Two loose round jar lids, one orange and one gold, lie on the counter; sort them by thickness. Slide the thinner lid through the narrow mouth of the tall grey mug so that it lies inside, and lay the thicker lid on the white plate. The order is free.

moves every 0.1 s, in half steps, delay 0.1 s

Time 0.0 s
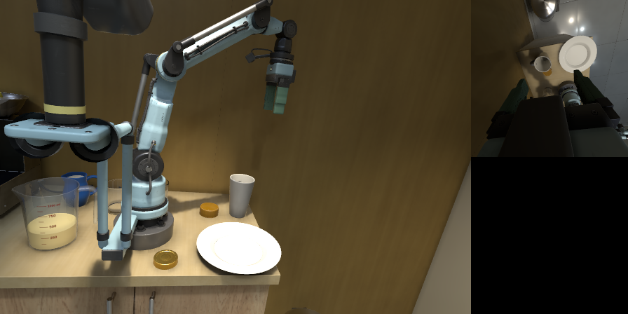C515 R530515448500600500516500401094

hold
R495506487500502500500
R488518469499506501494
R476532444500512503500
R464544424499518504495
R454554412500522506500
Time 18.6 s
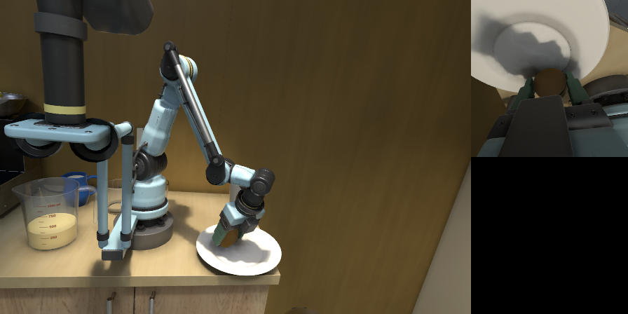C515 R507599406475591533419499441064

R521490490471502478500
R522494488468500475500
R522498488467500474500
R522500488466500475500
R521500490467500477500
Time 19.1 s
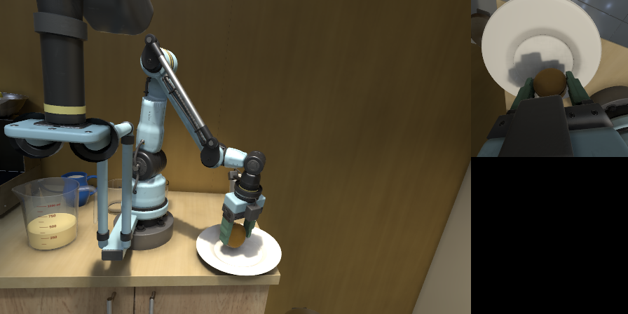C515 R513597404493599509419500441064

R521502490467500477500
R522502488468500475500
R522502488468500475500
R522502488468500475500
R520506488467500477500
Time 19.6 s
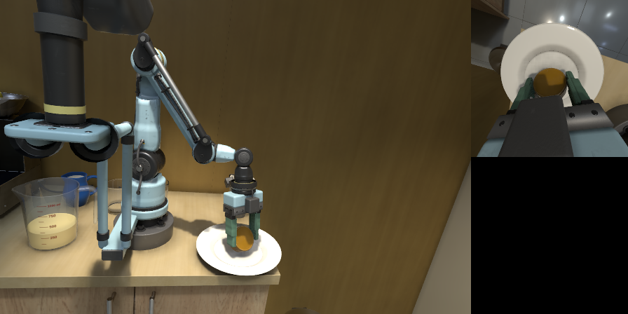C515 R518597401514597481419500441064

R518510490468500478500
R511514497477500484500
R502518504486500489500
R496520510
R495524509
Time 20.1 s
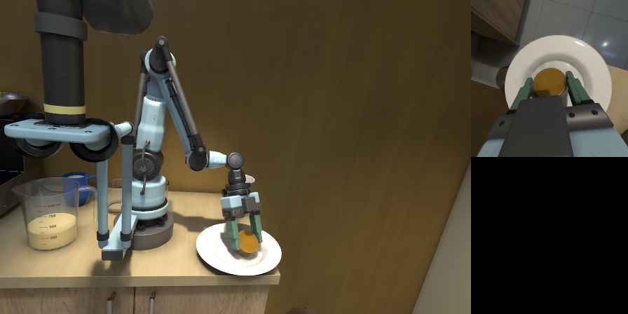C515 R521599400528588461419500441065

R494524506
R496520504
R497512503
hold
hold
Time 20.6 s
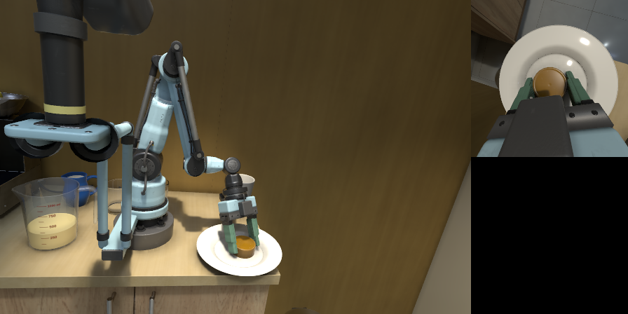C515 R520603402528588461419500441065

R500504500
hold
R500504500501500501516
hold
hold
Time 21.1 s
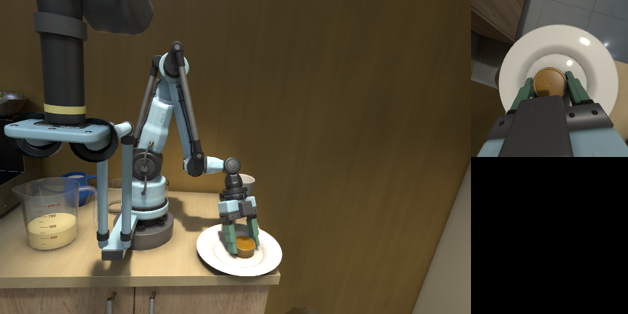C515 R520603402528588461419500441064

hold
hold
hold
R499490501501500501500
R496474504504500504500
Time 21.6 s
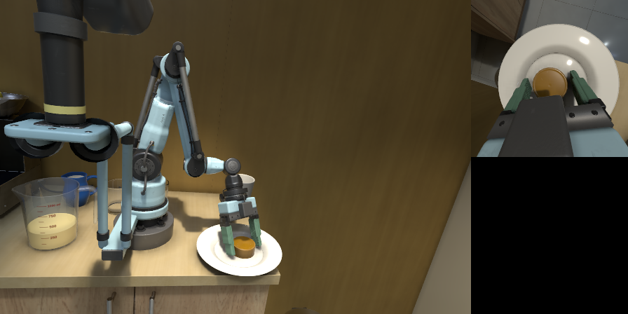C515 R520603402527588462419500441080

R495456509509500505500
R492440511513500510503
R492428511517500511509
R492420509520500514500
R495422509522500515514
